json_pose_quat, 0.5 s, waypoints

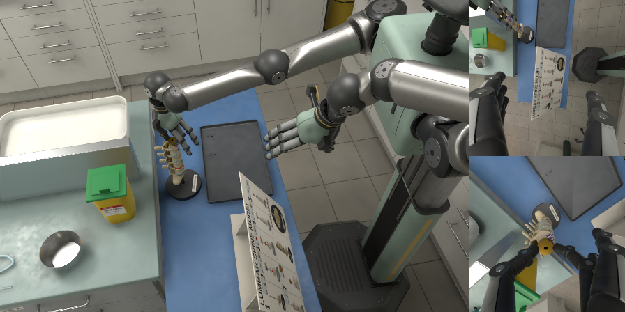R 733 -145 284, -1 0 -100, -84 55 1, 22, tips 0 -22 145, 23 79 145, 0 18 146, -23 78 145. L 394 147 541, 25 -26 -93, -97 -4 -25, 126, tips 0 76 145, 23 -74 147, 0 -74 147, -23 -74 147. Base. Camera 571 718 1274, -3 -61 -79, -99 10 -4
{"right": {"position": [0.733, -0.145, 0.284], "rotation": [0.004, 0.475, -0.880, -0.001], "gripper": 0.022, "thumb": [0.000, -0.022, 0.145], "index": [0.023, 0.079, 0.145], "middle": [0.000, 0.018, 0.146], "ring": [-0.023, 0.078, 0.145]}, "left": {"position": [0.394, 0.147, 0.541], "rotation": [0.002, 0.697, -0.693, 0.183], "gripper": 0.126, "thumb": [0.000, 0.076, 0.145], "index": [0.023, -0.074, 0.147], "middle": [0.000, -0.074, 0.147], "ring": [-0.023, -0.074, 0.147]}, "base": [0.000, 0.000, 0.000]}

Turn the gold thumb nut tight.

{"right": {"position": [0.733, -0.144, 0.284], "rotation": [0.004, 0.472, -0.882, -0.002], "gripper": 0.024, "thumb": [0.000, -0.023, 0.145], "middle": [0.000, 0.019, 0.146]}, "left": {"position": [0.393, 0.147, 0.541]}}
